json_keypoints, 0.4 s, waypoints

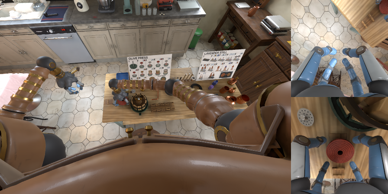R 512 180 838, 0 0 -100, -70 71 0, 117, tips 0 -68 179, 69 0 178, 1 68 179, -68 0 178. L 565 511 1022, 0 0 -100, -4 -100 0, 34, tips 0 27 179, 27 0 179, 0 -27 179, -27 0 179. Base. Camera 98 -1 1743, 42 -5 -91, -11 -99 0
{"right": {"points": [511.7, 179.7, 958.0, 559.8, 131.0, 838.1, 463.6, 228.1, 838.0], "thumb": [0.0, -68.1, 178.5], "index": [68.6, 0.0, 178.3], "middle": [0.6, 68.2, 178.6], "ring": [-67.7, -0.1, 178.3]}, "left": {"points": [565.4, 511.1, 1142.3, 564.1, 483.7, 1022.3, 566.1, 538.0, 1022.2], "thumb": [0.0, 27.0, 178.7], "index": [26.9, 0.0, 178.9], "middle": [0.0, -26.9, 178.9], "ring": [-27.0, 0.0, 178.8]}, "base": [0.0, 0.0, 0.000]}

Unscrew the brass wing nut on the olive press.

{"right": {"points": [509.2, 174.4, 1004.9, 538.8, 130.0, 885.1, 479.7, 218.1, 884.8], "thumb": [0.0, -51.4, 178.6], "index": [52.5, 0.0, 178.3], "middle": [-0.1, 51.6, 178.7], "ring": [-51.6, -0.1, 178.4]}, "left": {"points": [515.7, 448.8, 1134.0, 507.8, 422.7, 1014.0, 523.2, 474.7, 1013.9], "index": [27.1, 0.0, 178.7], "middle": [0.0, -27.1, 178.7], "ring": [-27.1, 0.0, 178.6]}, "base": [0.1, -0.1, 0.000]}
